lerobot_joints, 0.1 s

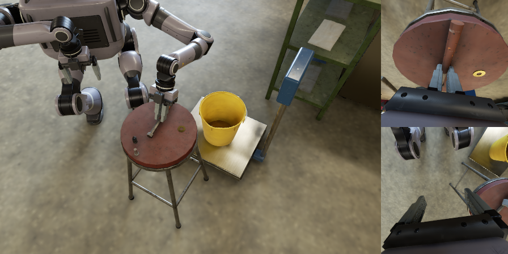R joints 113 5 -89 96 -67 91 -89, 340 29 710, 0 0 -100, 0 100 0, 94. L joints 47 57 -36 110 71 -87 5, 482 290 599, 35 -23 -91, 56 83 1, 15. Torso joints 11. Camera 1127 317 1469, -55 7 -83, 14 99 -1
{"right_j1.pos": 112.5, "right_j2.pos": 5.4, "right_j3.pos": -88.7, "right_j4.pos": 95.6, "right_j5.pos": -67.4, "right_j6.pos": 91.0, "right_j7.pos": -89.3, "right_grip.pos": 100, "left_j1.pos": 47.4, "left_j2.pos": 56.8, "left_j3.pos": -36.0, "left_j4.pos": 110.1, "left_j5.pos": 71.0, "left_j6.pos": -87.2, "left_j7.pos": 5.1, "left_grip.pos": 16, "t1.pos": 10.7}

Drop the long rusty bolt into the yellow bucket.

{"right_j1.pos": 112.5, "right_j2.pos": 5.4, "right_j3.pos": -88.8, "right_j4.pos": 95.7, "right_j5.pos": -67.4, "right_j6.pos": 91.0, "right_j7.pos": -89.3, "right_grip.pos": 100, "left_j1.pos": 47.8, "left_j2.pos": 56.7, "left_j3.pos": -35.9, "left_j4.pos": 110.1, "left_j5.pos": 71.3, "left_j6.pos": -87.6, "left_j7.pos": 5.2, "left_grip.pos": 0, "t1.pos": 10.8}
